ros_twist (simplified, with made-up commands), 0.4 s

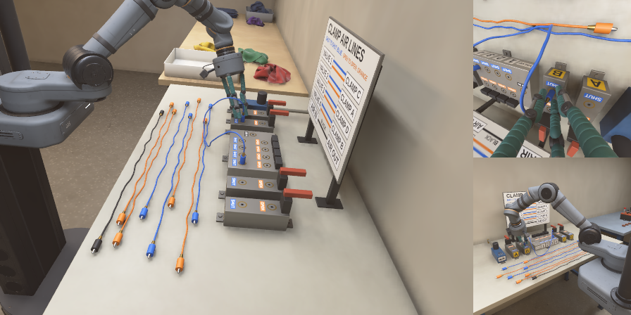R 638 207 895, 32 -32 -89, -70 55 -45, 25. Base. Camera 602 -795 1362, 3 84 -54, 100 2 10

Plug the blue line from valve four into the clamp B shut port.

twist: {linear: {x: -0.003, y: 0.002, z: 0.027}, angular: {x: 0.01, y: 0.00, z: 0.00}}
gripper: {position: 0.028}
cmd_vel: {linear: {x: 0.000, y: 0.000}, angular: {z: 0.000}}
